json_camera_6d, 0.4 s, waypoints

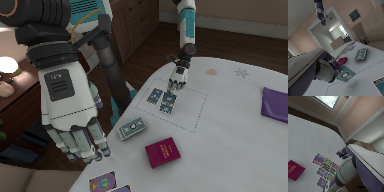R -90 61 273, 10 59 80, 27 76 -59, 93, tips 15 -10 122, 21 103 119, 4 105 123, -13 105 119, -28 101 98. L 131 -14 661, -18 87 45, 35 -37 86, 0, tips 15 -42 122, 24 -54 121, 6 -52 122, -8 -29 64, -17 -31 56. Camera 659, -10 -59 -80
{"right": {"position": [-0.090, 0.061, 0.273], "rotation": [0.956, -0.280, 0.082, 0.273, 0.756, -0.594], "gripper": 0.093, "thumb": [0.015, -0.010, 0.122], "index": [0.021, 0.103, 0.119], "middle": [0.004, 0.105, 0.123], "ring": [-0.013, 0.105, 0.119], "little": [-0.028, 0.101, 0.098]}, "left": {"position": [0.131, -0.014, 0.661], "rotation": [-0.920, -0.309, 0.240, 0.349, -0.373, 0.860], "gripper": 0.000, "thumb": [0.015, -0.042, 0.122], "index": [0.024, -0.054, 0.121], "middle": [0.006, -0.052, 0.122], "ring": [-0.008, -0.029, 0.064], "little": [-0.017, -0.031, 0.056]}}

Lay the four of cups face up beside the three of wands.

{"right": {"position": [-0.090, 0.061, 0.273], "rotation": [0.956, -0.280, 0.082, 0.273, 0.756, -0.595], "gripper": 0.093, "thumb": [0.015, -0.010, 0.122], "index": [0.021, 0.103, 0.119], "middle": [0.004, 0.105, 0.123], "ring": [-0.013, 0.105, 0.119], "little": [-0.028, 0.101, 0.098]}, "left": {"position": [0.160, -0.017, 0.722], "rotation": [-0.868, -0.337, 0.364, 0.459, -0.266, 0.848], "gripper": 0.000, "thumb": [0.016, -0.053, 0.117], "index": [0.023, -0.050, 0.119], "middle": [0.006, -0.047, 0.120], "ring": [-0.008, -0.029, 0.063], "little": [-0.017, -0.031, 0.057]}}
